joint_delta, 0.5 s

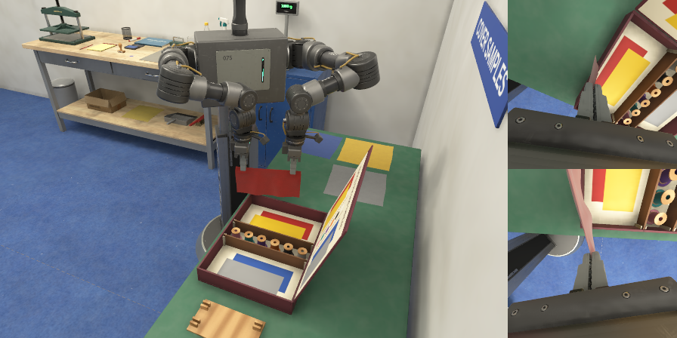R joints 98 5 -108 118 -71 -1 130, 391 -50 1002, 0 0 -100, 95 -31 0, 2. L joints 99 18 -111 115 -70 0 77, 449 129 1002, 0 0 -100, 95 -31 0, 2. Torso joints 837. Base. Camera 1513 -232 1752, -82 16 -56, 19 98 0

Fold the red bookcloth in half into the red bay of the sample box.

R496490502482499503514499 L501500494480499504459498 B500500500
